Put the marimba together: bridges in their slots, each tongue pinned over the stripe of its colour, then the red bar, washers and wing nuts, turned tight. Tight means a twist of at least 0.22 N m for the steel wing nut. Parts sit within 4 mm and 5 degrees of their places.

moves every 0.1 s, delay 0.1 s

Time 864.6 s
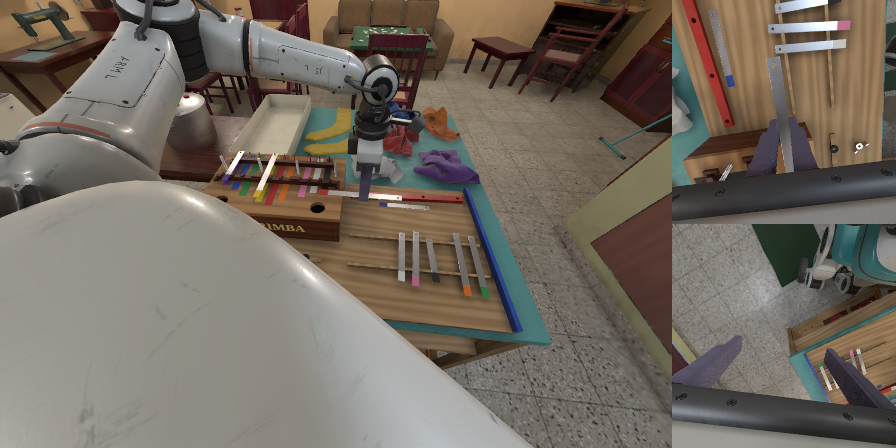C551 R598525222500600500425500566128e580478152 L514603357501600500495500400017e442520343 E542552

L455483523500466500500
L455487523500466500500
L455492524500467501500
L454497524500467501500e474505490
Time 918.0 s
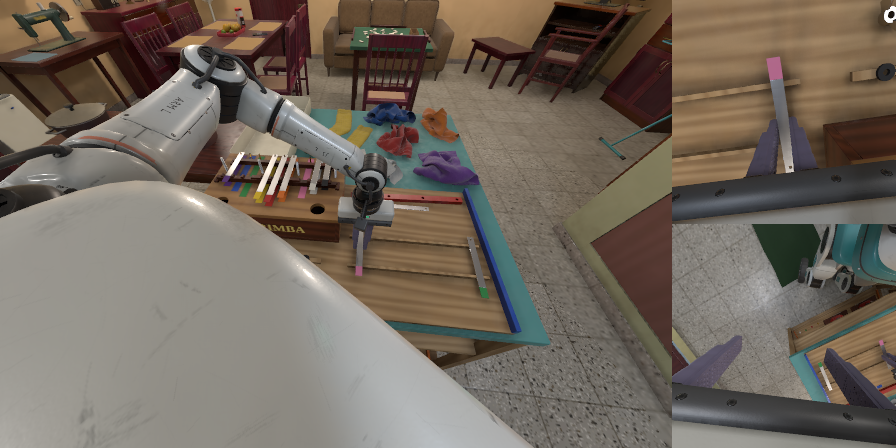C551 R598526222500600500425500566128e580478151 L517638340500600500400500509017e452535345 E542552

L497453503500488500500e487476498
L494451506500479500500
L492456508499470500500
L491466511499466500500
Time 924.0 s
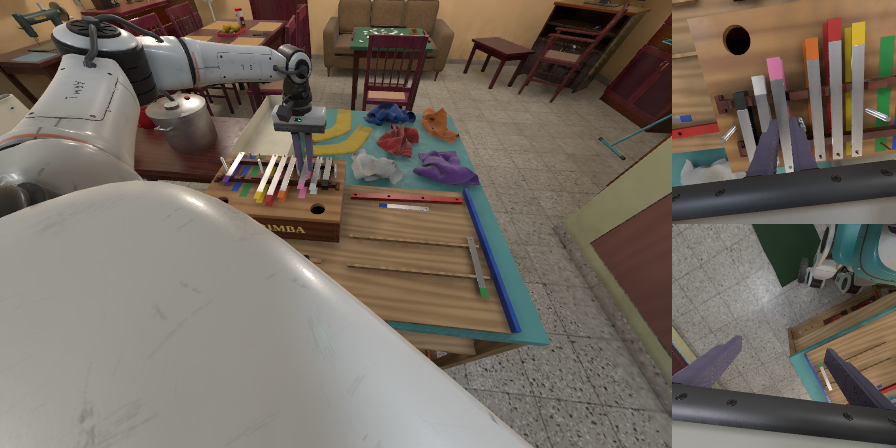C551 R598526222500600500425500566128e581478151 L476609390500600500400500508017e423527339 E542552

L499505500500501500500
L499507500
L500507501
L500508501
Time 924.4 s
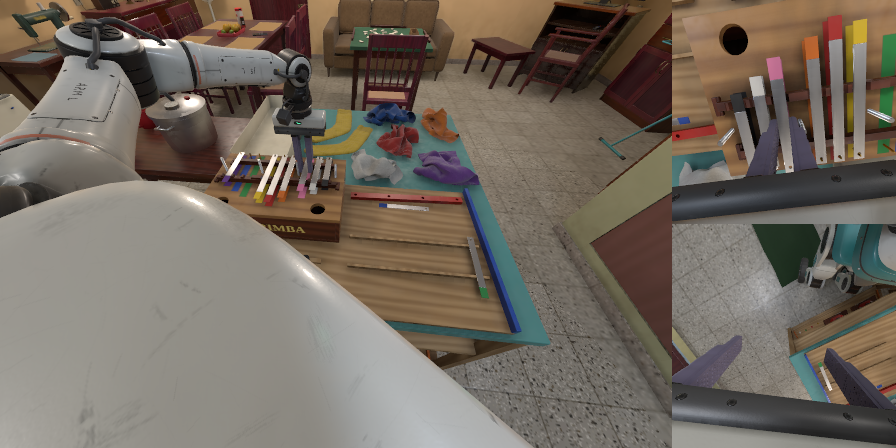C551 R598526222500600500425500566128e581478151 L476611390500600500400500509017e423528339 E542552

L500508500
L500505500
hold
hold
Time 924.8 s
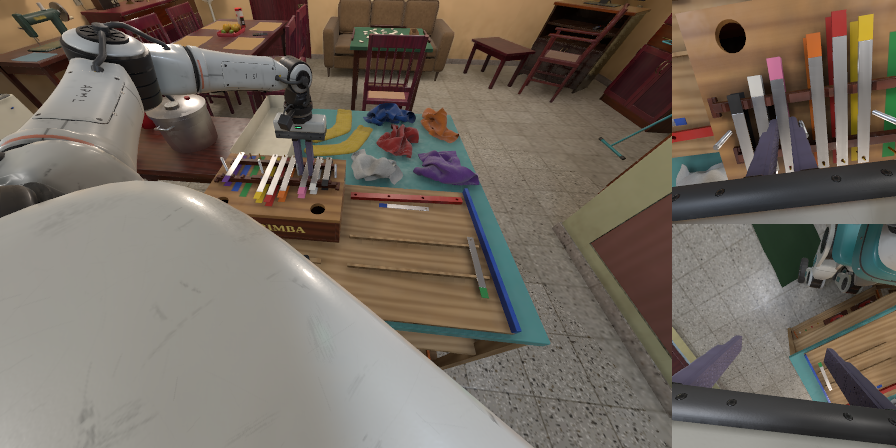C551 R598526222500600500425500566128e581478151 L476613390500600500400500509017e423529339 E542552

L500500500500500500510
L500500500500500500504
hold
hold
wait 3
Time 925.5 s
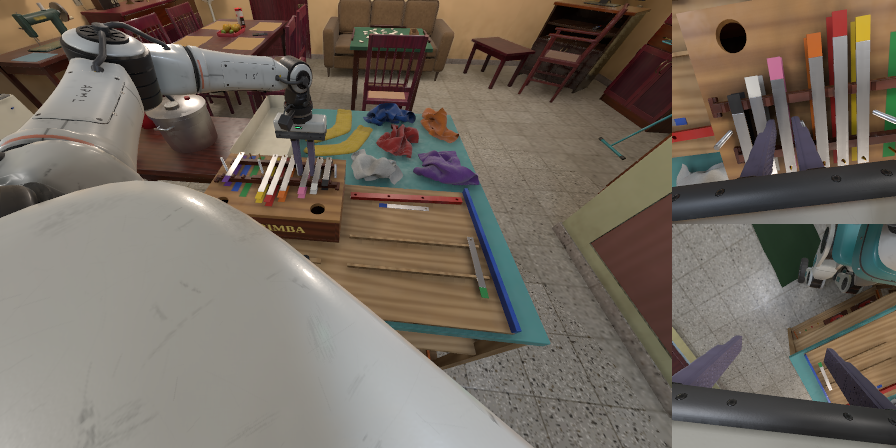C551 R598526222500600500425500566128e580478151 L476613390500600500400500509025e423529339 E542552

hold
hold
hold
L500489500
L501477500500498500500
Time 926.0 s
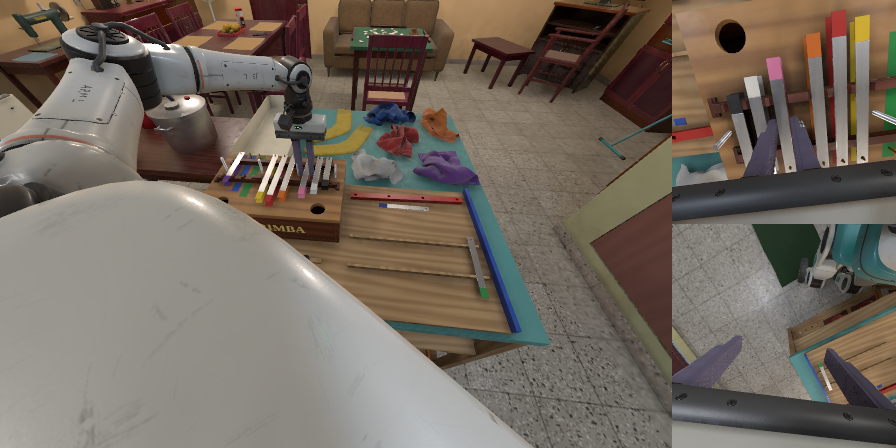C551 R598526222500600500425500566128e581478151 L476614390500600500400500509021e423529339 E542552

L505470500500487500500
L509470500500475500500
L511478500500467500500e507489501
L512487501500464500500
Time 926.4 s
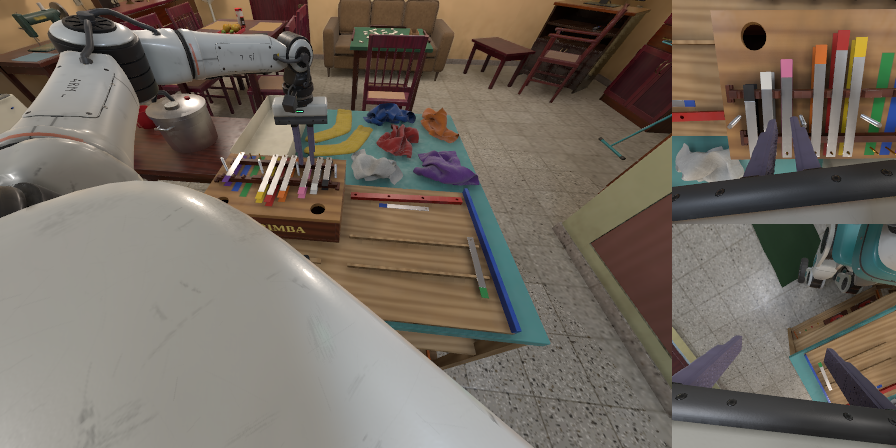C551 R598526222500600500425500566128e581478151 L478602390500600500401500489021e423526339 E542552

L512491502500464500500
L512493501500464500500
L513494500500463500500
L512494501500463500500
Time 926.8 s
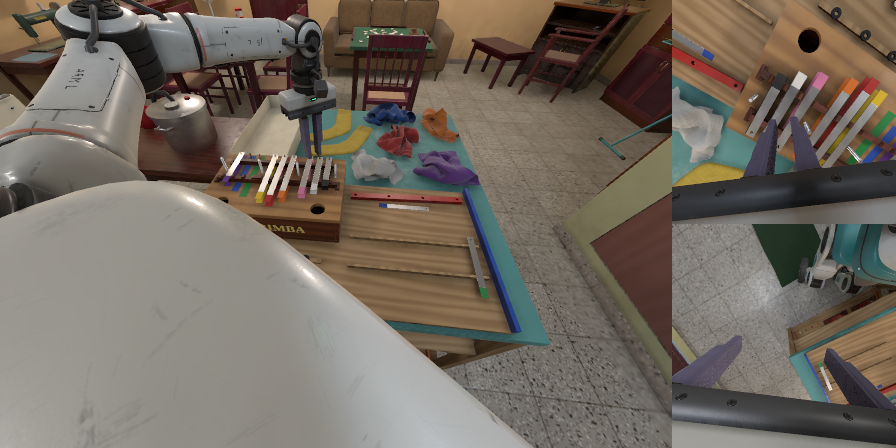C551 R598526222500600500425500566128e581478151 L483597390500600500421500438021e428523340 E542552

L512493501500464500500e510493501
L512493501500464499500e510492501
L513493501500463499500
L512494501500465500500
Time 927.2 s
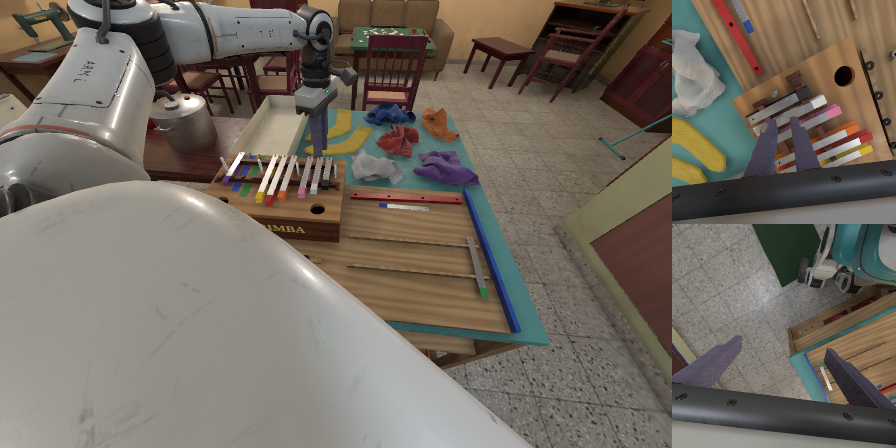C551 R598526222500600500425500566128e581478151 L489594391500600500466500406021e433520341 E542552

L509495501500472500500
L506496500500480500500
L503498500501489500500
hold
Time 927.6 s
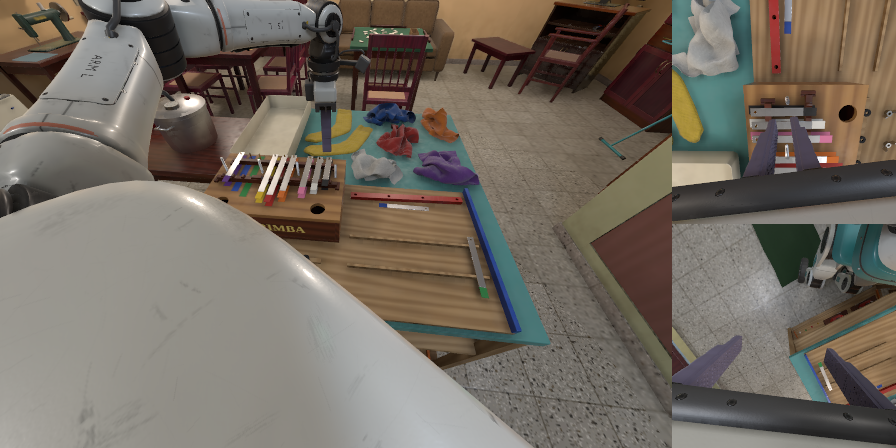C551 R598526222500600500425500566128e580478151 L493592391500600500509500400021e436519342 E542552

L500500501500500500500
hold
hold
B500500499
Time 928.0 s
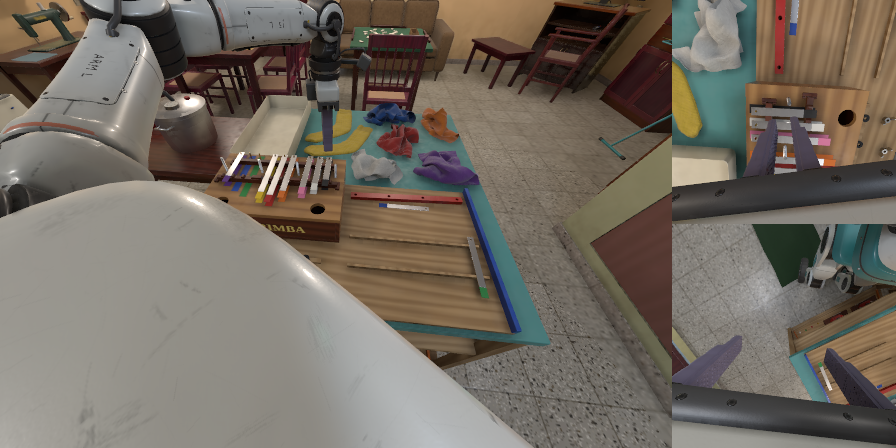C551 R598526222500600500425500566128e581478151 L493591391500600500512500401021e437519342 E542552

B500500489
B500500472
R501500499 L502500499 B500500456
R501500498 B500500447
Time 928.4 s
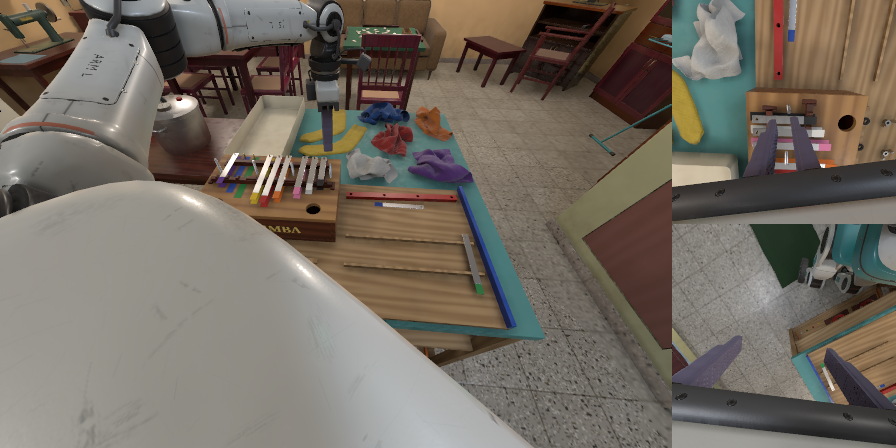C551 R598526222500600500425500566128e581478151 L493591391500600500512500401021e437519341 E542552

B500500447
L500500500 B500500456
B500500471
R499500501 L499500501
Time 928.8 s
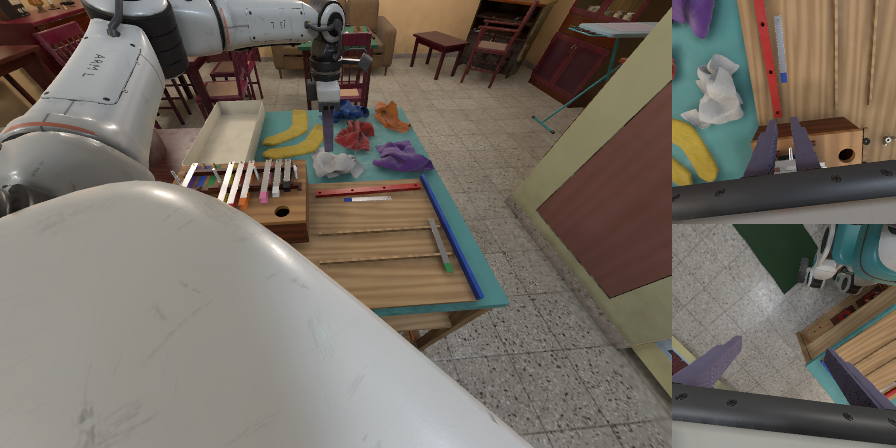C551 R598526221500600500425500566128e580478151 L493591391500600500512500401021e437519342 E542552

R499500502 L498500501
hold
hold
L500500499
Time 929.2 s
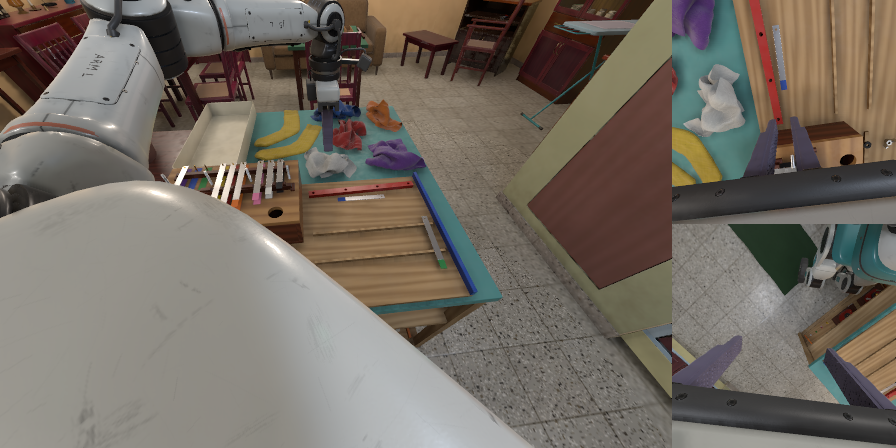C551 R598526222500600500425500566128e581478151 L493591391500600500512500401021e437519342 E542552

hold
R500500500
hold
hold
L506510500
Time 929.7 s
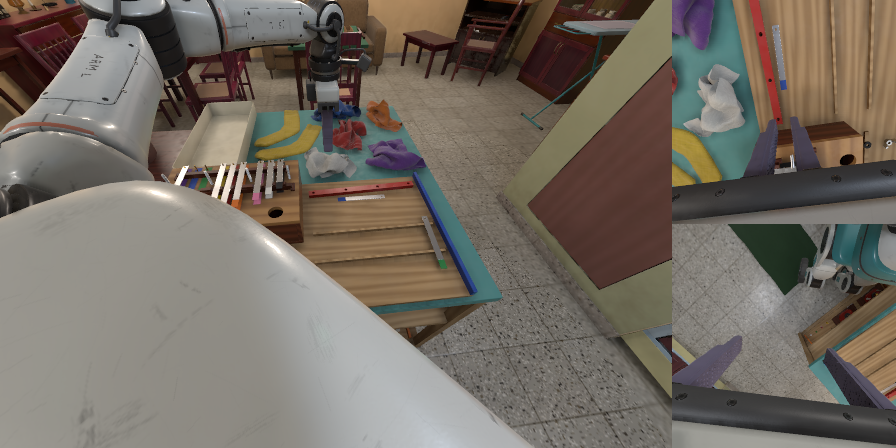C551 R598526222500600500425500566128e581478151 L493591391500600500512500401021e437519342 E542552

L514521501
L522533502
L528542502
L530546502
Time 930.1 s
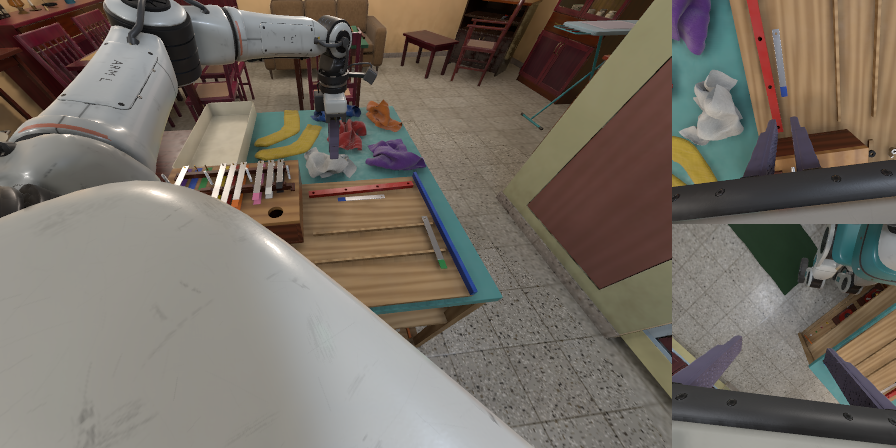C551 R598526222500600500425500566128e581478151 L499600392500600500512500401021e442522343 E542552

L530546502
L530546502
L528544502
L522536502
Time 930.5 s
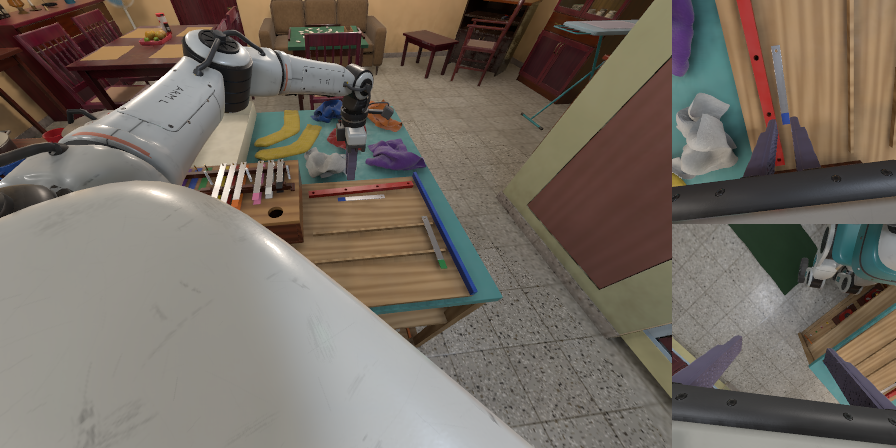C551 R598526222500600500425500566128e581478151 L512621392500600500512500401021e458533344 E542552

L514526501
L507514501
hold
L500500500
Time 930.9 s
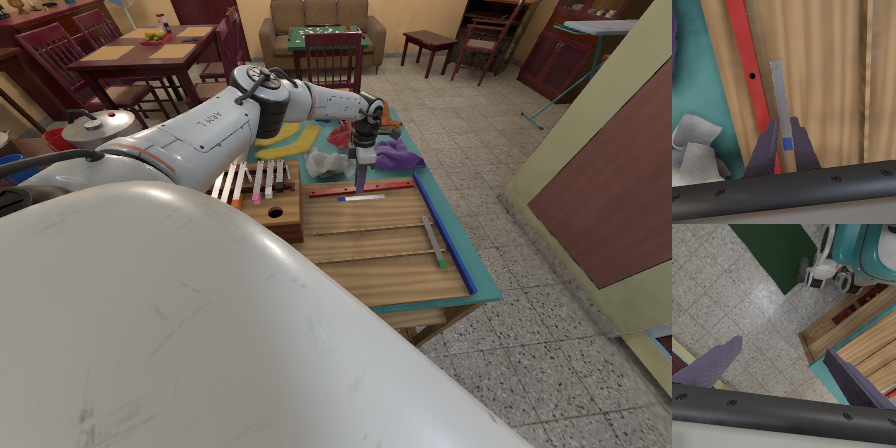C551 R598526222500600500425500566128e580478151 L519633393500600500512500401021e468541343 E542552

hold
L499501500
L499511500
L499522500500501500500
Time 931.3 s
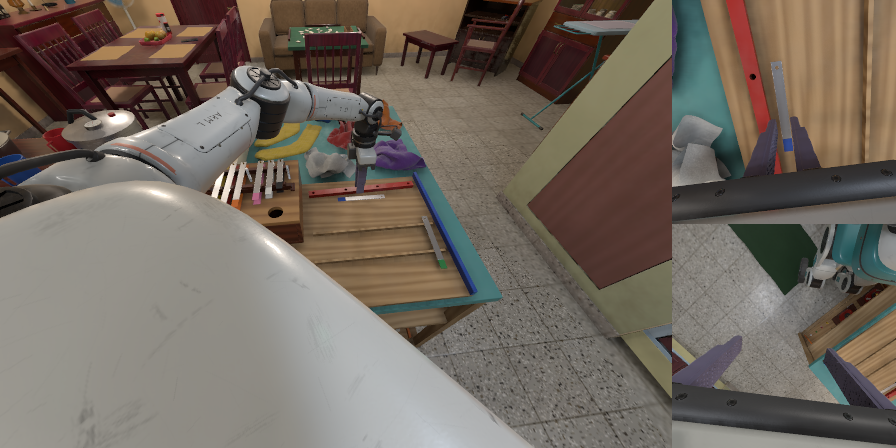C551 R598526222500600500425500566128e581478151 L519633393500600500512500401021e468541343 E542552

L500525500
L500523500
L500514500
hold
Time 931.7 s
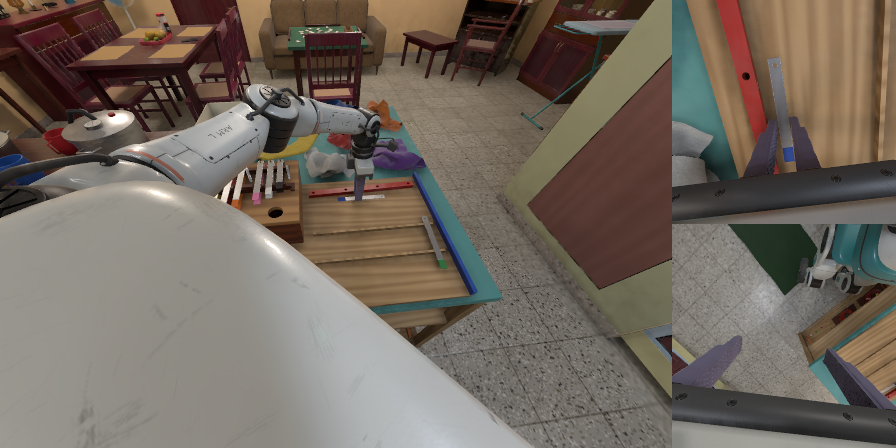C551 R598526222500600500425500566128e581478151 L518643393500600500511500401021e471548341 E542552

L500500501500500500479
hold
hold
hold
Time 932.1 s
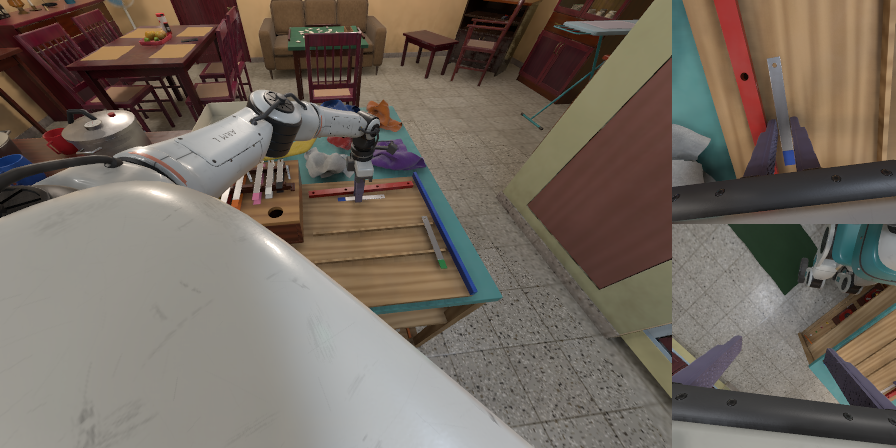C551 R598526222500600500425500566128e581478151 L518644393500600500511500401021e472548341 E542552

hold
hold
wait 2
L498489499500499500500
L494478499500497500500
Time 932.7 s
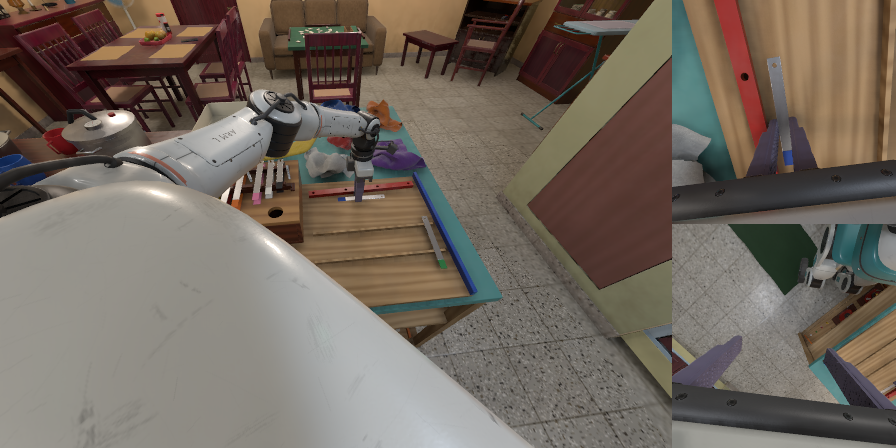C551 R598526222500600500425500566128e580478151 L518643393500600500511500401017e472548341 E542552

L480469498500492500500e469470510
L466466494500487500500
L459464493499484500500
L458464493499483500500
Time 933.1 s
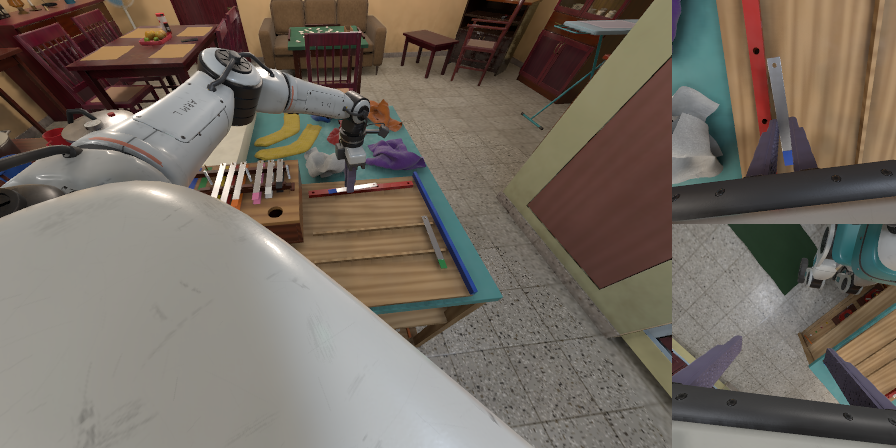C551 R598525222500600500425500566128e580478151 L508629391500600501525501403017e458536345 E542552

L458464493499483500500
L458465493499484500500
L458465493499484500500
L458464493499483501500
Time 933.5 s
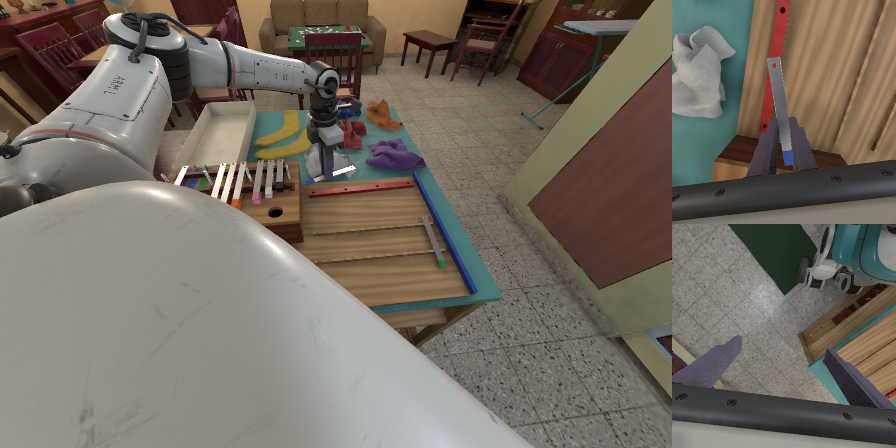C551 R598525222500600500425500566128e581478151 L489614388501600501549500413017e435526343 E542552

L458464493499483501500
L458465494499484501500
L456468494499484501500
L454472493500483501500
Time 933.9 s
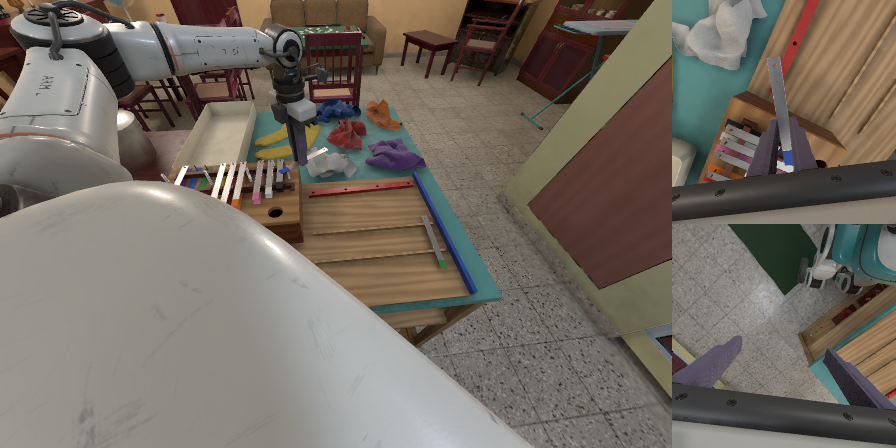C551 R598525222500600500425500566128e581478151 L471598385500600500569500428017e417524336 E542552

L451478493500482500500
L448483492499483500500
L446491492499483501500
L446496492500483501500
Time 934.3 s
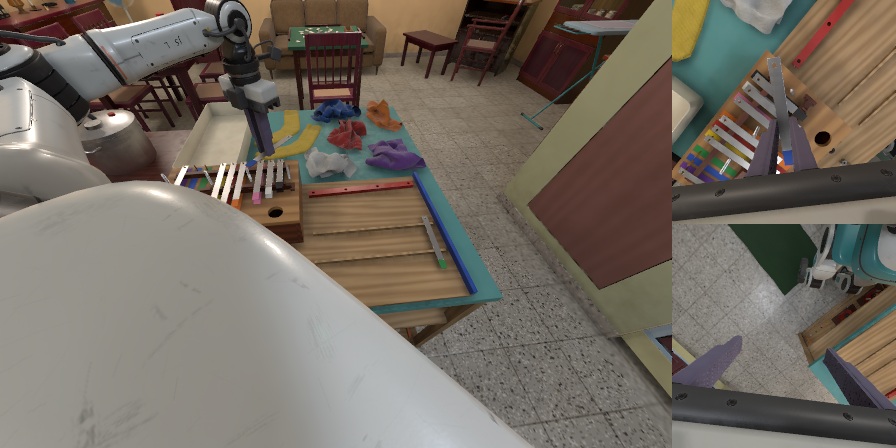C551 R598525222500600500425500566128e581478151 L449589382501600500586499448017e401530326 E542552

L445499492500483501500
L445501492499484501500
L446505492499484501500e485524478
L446510492500483501500e486519478
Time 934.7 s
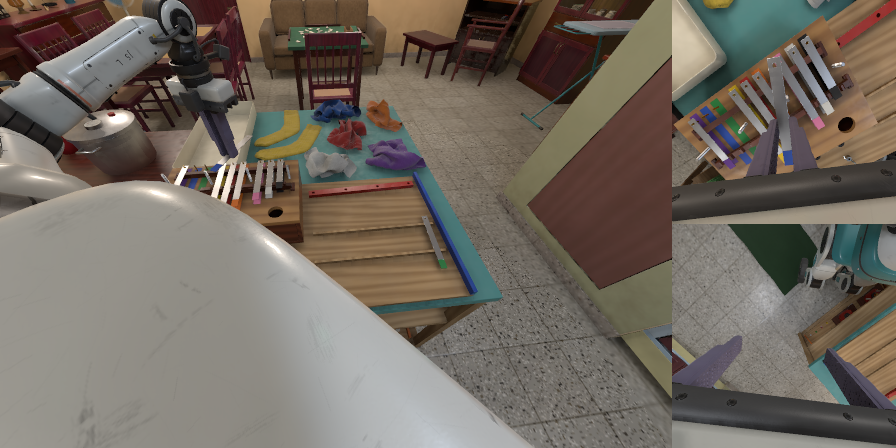C551 R598525222500600500425500566128e581478151 L425589378501600500596499472017e391540315 E542552

L448516492500483501500e485511475
L449521493500483501500e485501475
L452525494500484500500e488502478
L457527494500485500500e491506480
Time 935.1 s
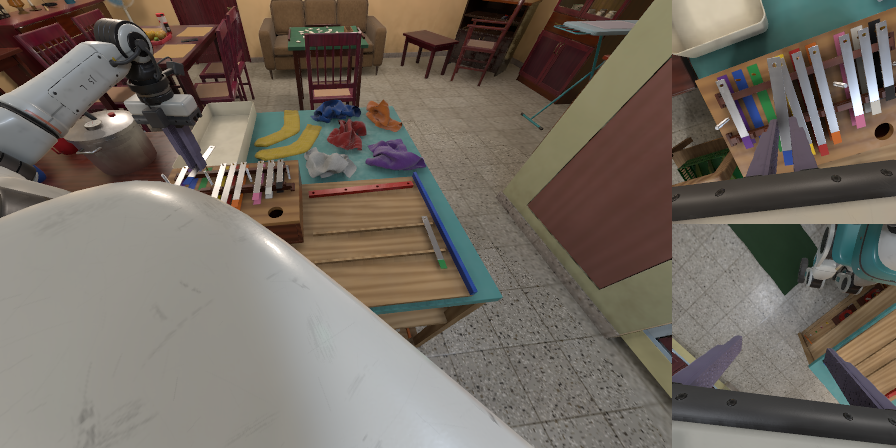C551 R598526222500600500425500566128e581478151 L402597374500600500600500498017e384546304 E542552

L468525495500489501500e495508487
L480520497500493501500
L491511499
hold
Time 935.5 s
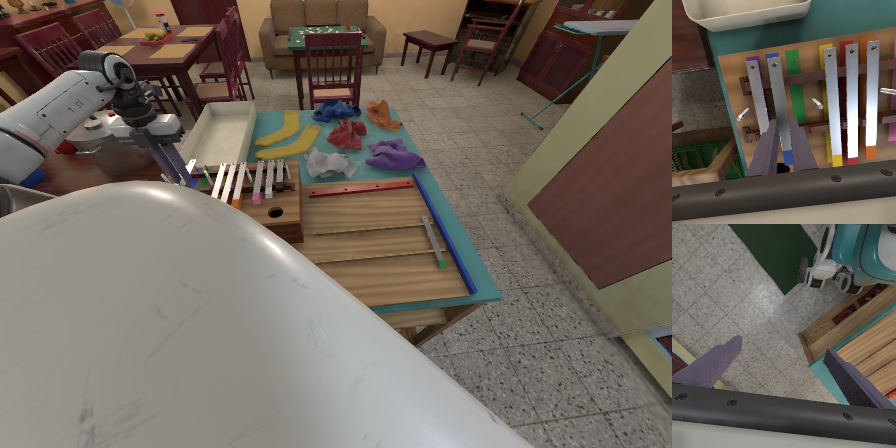C551 R598526222500600500425500566128e581478151 L390607372500600500599500513017e382549298 E542552

L500500500
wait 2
L500501501
L501503502
L501505502
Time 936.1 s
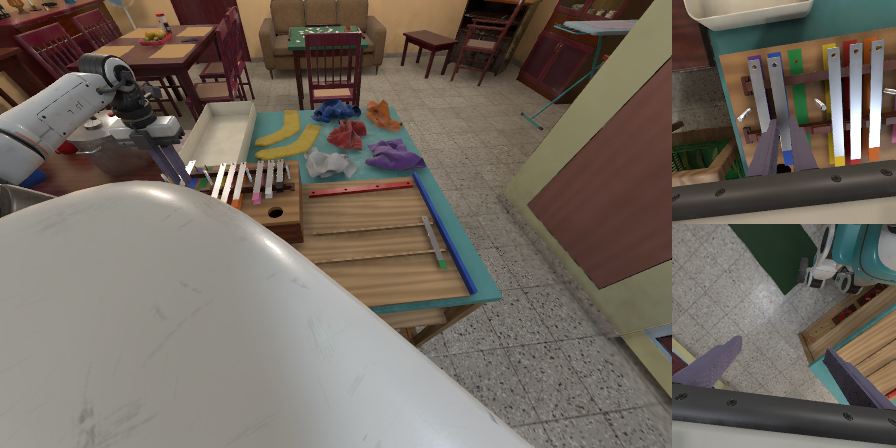C551 R598526222500600500425500566128e581478151 L390608372500600500599500512017e382549298 E542552

L500507501
L500508500
L500509500
hold
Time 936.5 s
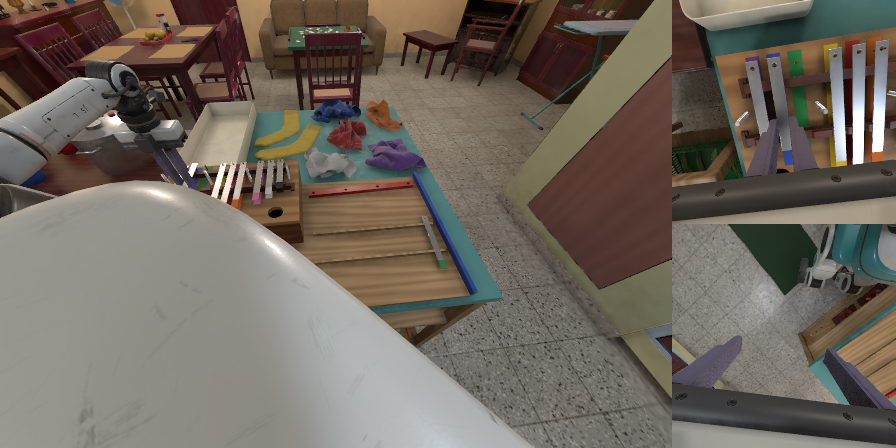C551 R598526222500600500425500566128e581478151 L390611373500600500599500512017e382549298 E542552

L500501500
hold
hold
L500500500500500500510
L500500500500500500505
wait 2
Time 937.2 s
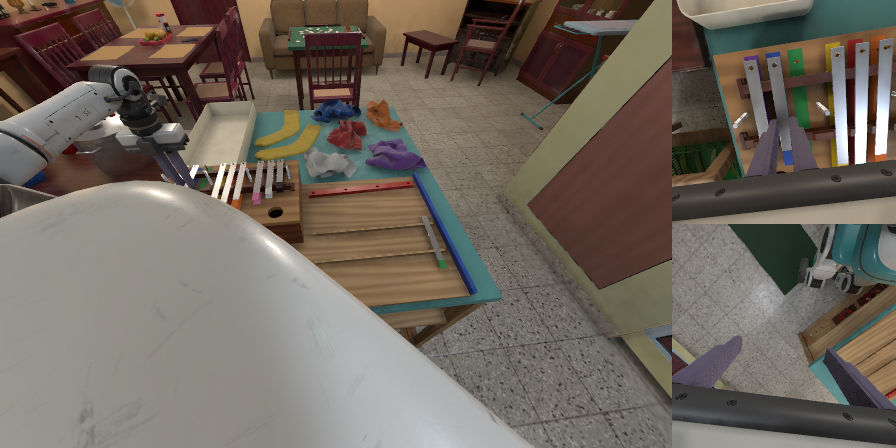C551 R598526222500600500425500566128e581478151 L390612373500600500599500513017e382549298 E542552

hold
hold
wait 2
L502489500
L507480499500500500507
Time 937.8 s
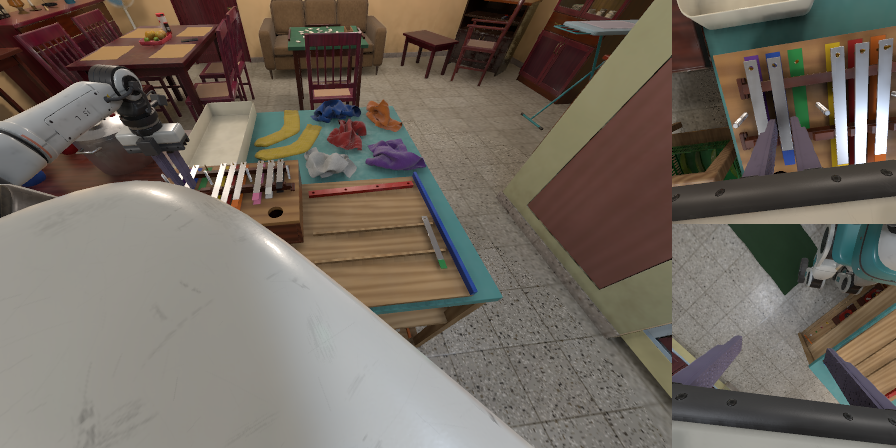C551 R598526222500600500425500566128e581478151 L390612373500600500599500513022e382549298 E542552

L525484496e501501501
L543492493e502502503
L552497492e503499507
L554499491500501500500e504498509
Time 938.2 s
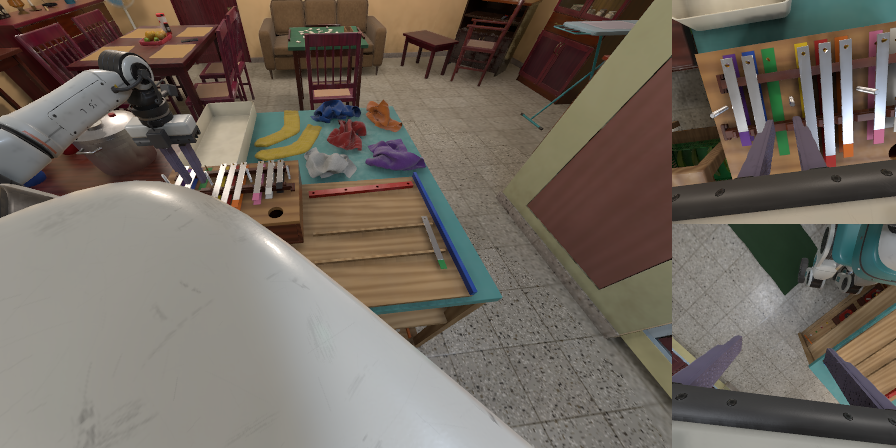C551 R598526222500600500425500566128e581478151 L403606371500600500599500512029e382549299 E542552

L554500491
L555500492
L554500491
L554500491499501499500
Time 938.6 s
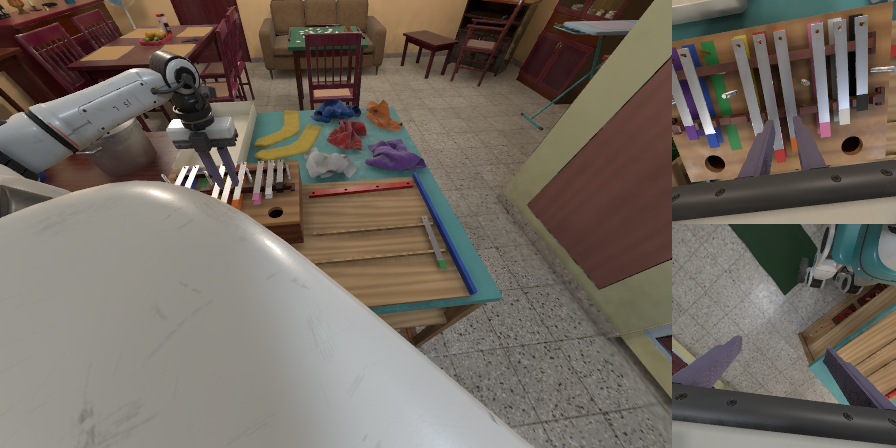C551 R598526222500600500425500566128e581478151 L428606367499600500599501512029e384546305 E542552

L554502492
L554504492500501499500
L554506492
L553508491
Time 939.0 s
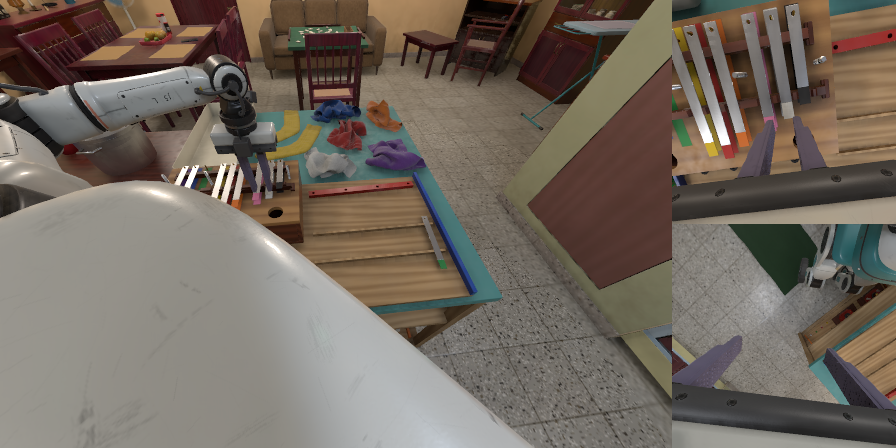C551 R598526222500600500425500566128e581478151 L452607364499600500599501510029e391539316 E542552

L553508492
L553509492500501499500e536481528
L553510492
L553508492
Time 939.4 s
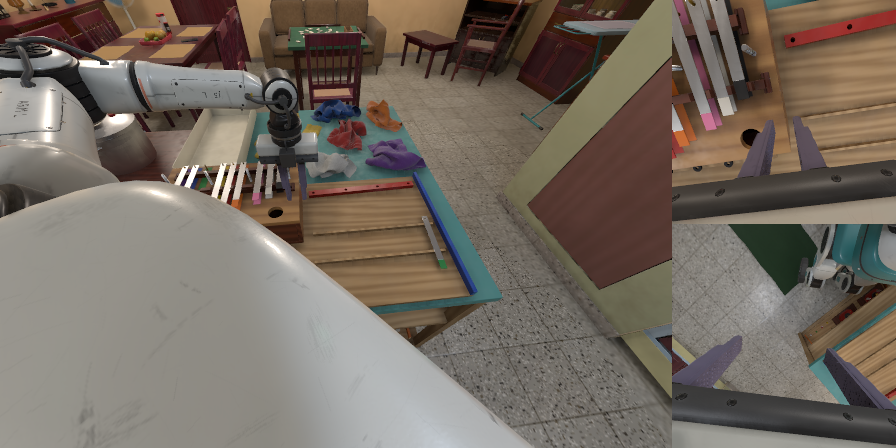C551 R598526222500600500425500566128e581478151 L475611360499600500600501509029e405531329 E542552

L552509492500501499500
L553509492
L553510492
L553510492500501499500e551495512
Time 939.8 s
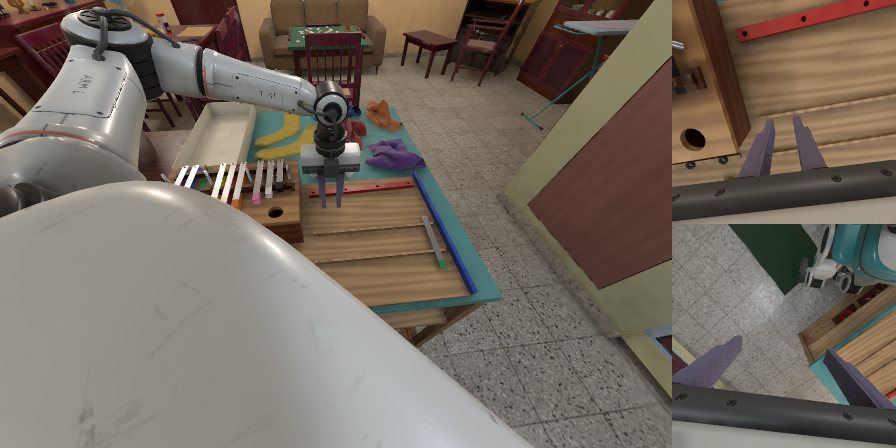C551 R598526222500600500425500566128e580478151 L499615356499600500600501509029e426525340 E542552

L553509492
L553509492
L552509492
L553509492500501499500
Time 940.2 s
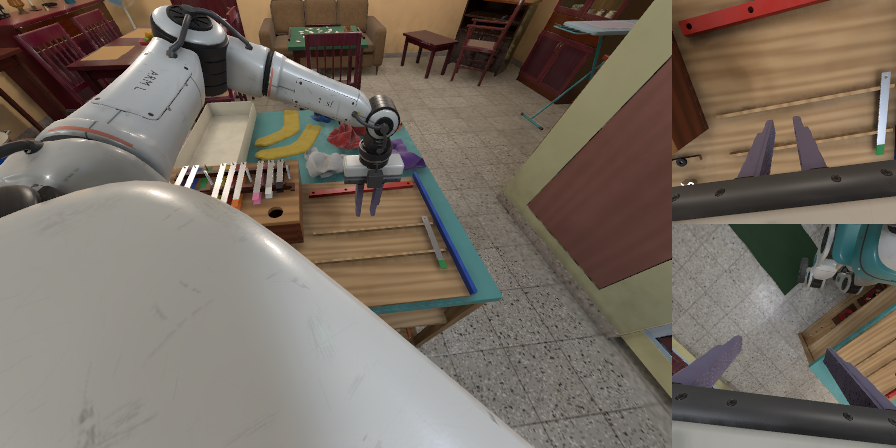C551 R598526222500600500425500566128e580478151 L522619353499600500600501508029e450525344 E542552

L553510492
L553510492
L553509492501501499500
L553509492
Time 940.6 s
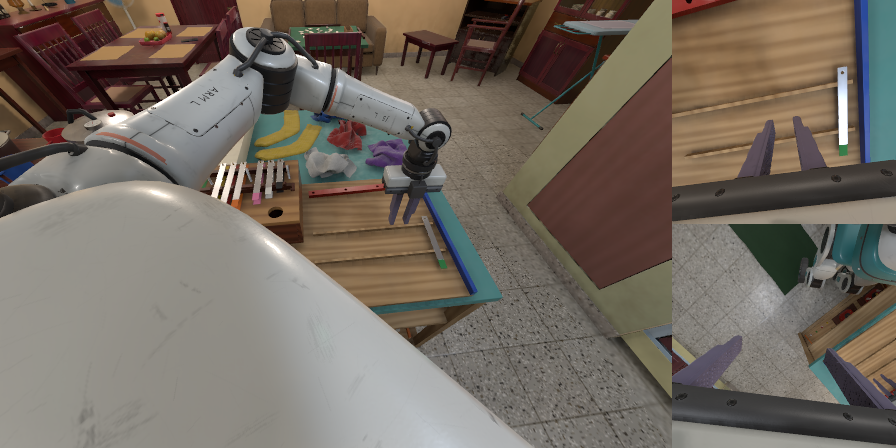C551 R598526222500600500425500566128e580478151 L546624349500600499600500507029e473530342 E542552

L552510493501501500500
L549511494
L539511495
L527510497
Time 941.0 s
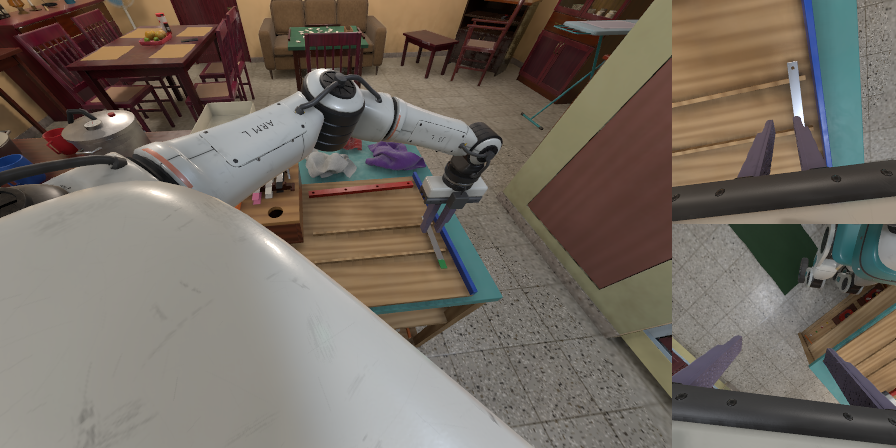C551 R598526222500600500425500566128e580478151 L568628346499600499600501506029e496538330 E542552

L513506500
hold
hold
hold
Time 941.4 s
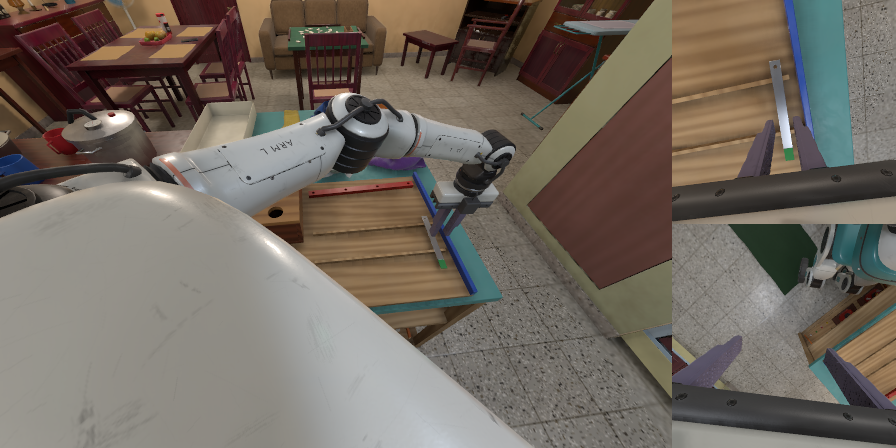C551 R598526222500600500425500566128e581478151 L573631345499600500600501506029e504543323 E542552

hold
hold
L500511500
L499523500
L499527499
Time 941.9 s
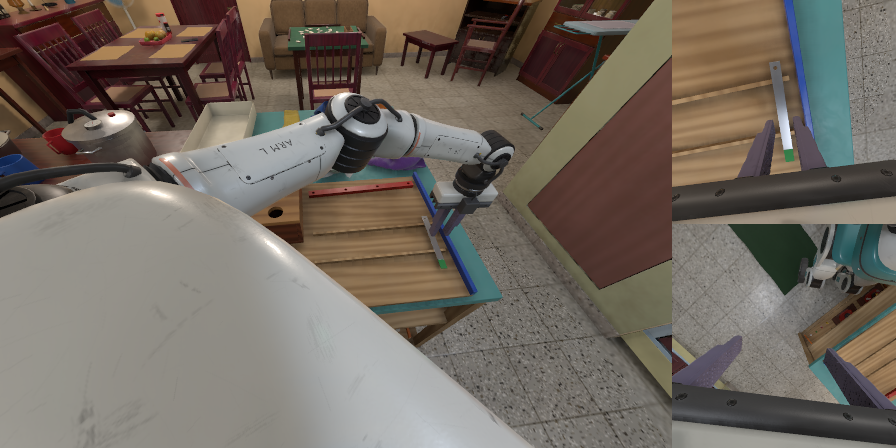C551 R598526222500600500425500566128e581478151 L573632345500600500600500506029e505544323 E542552

L500522501
L500513500
hold
hold
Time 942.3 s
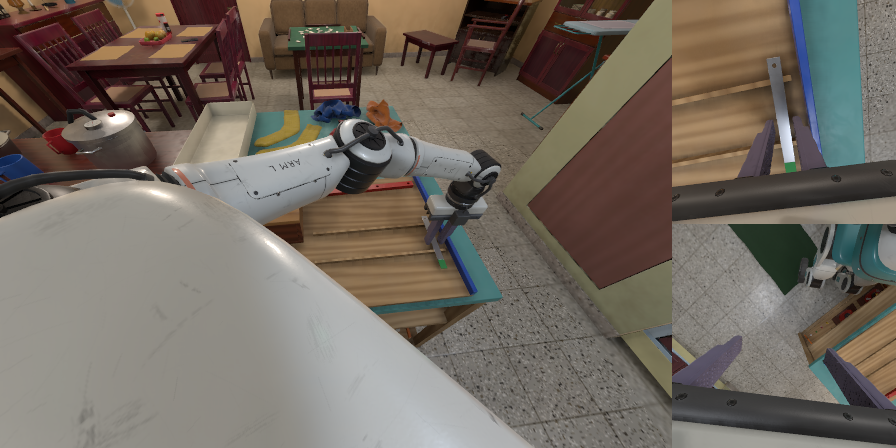C551 R598526222500600500425500566128e580478151 L573642345500600500600500506029e506550320 E542552

L500500501500500500471
hold
hold
hold
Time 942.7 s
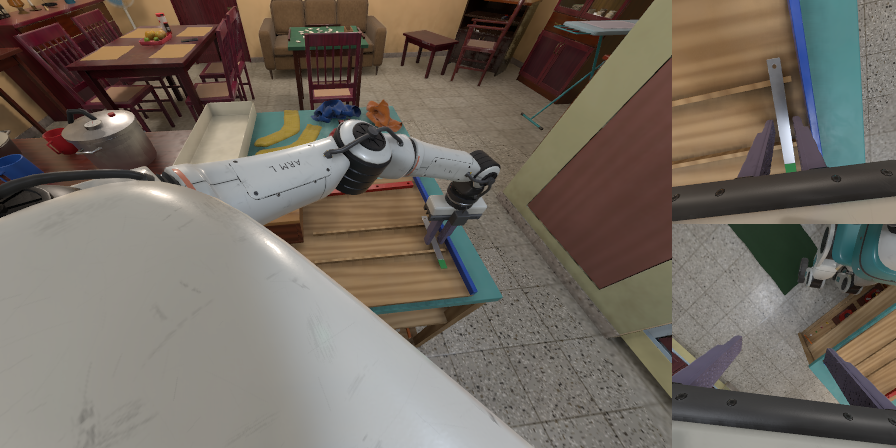C551 R598526222500600500425500566128e580478151 L573642345500600500600500506029e506550320 E542552

hold
hold
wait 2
L497489500
L492478501
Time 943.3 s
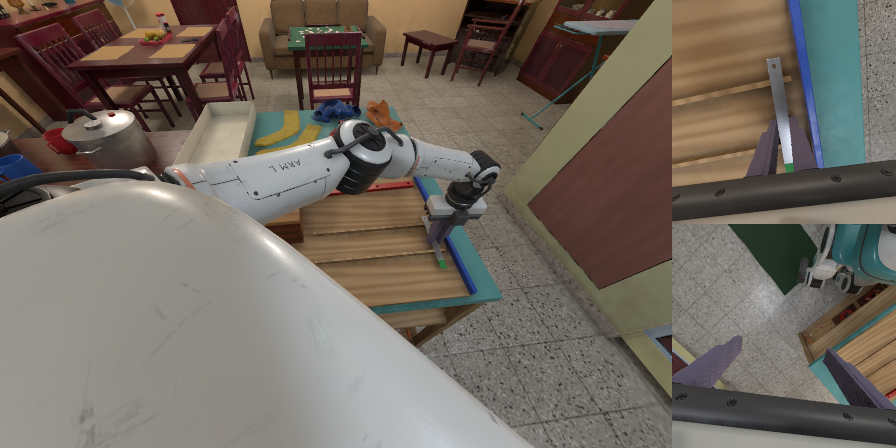C551 R598526222500600500425500566128e580478151 L572641345499600500600501505017e506550320 E542552

L477475505500499500500
L462477507e459469535
L454477508
L451477507499499500500
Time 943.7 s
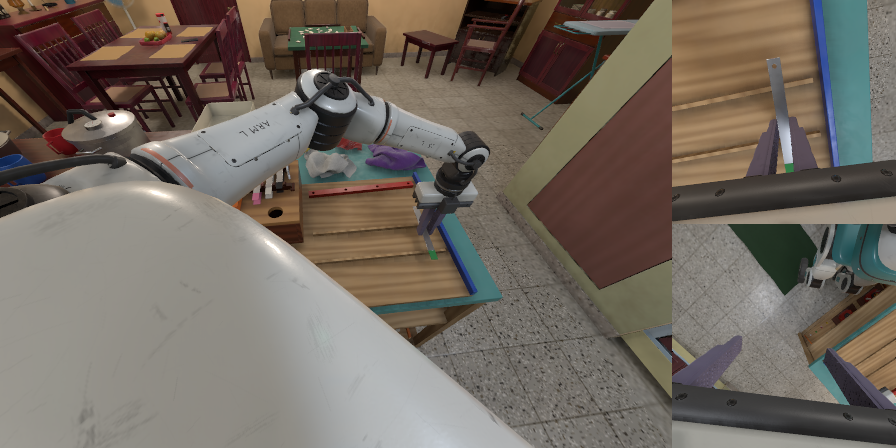C551 R598526222500600500425500566128e581478151 L561631347500600501600500506017e494539332 E542552

L449476507
L449476508
L450476509
L450476509499499501500
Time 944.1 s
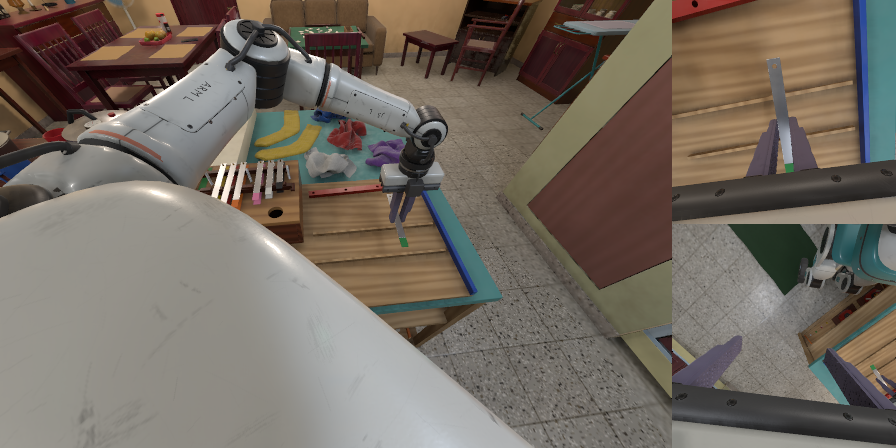C551 R598526222500600500425500566128e581478151 L539620350501600501600499507017e471528342 E542552

L449476509
L449476509
L450477509
L449477509500499501500e451492492
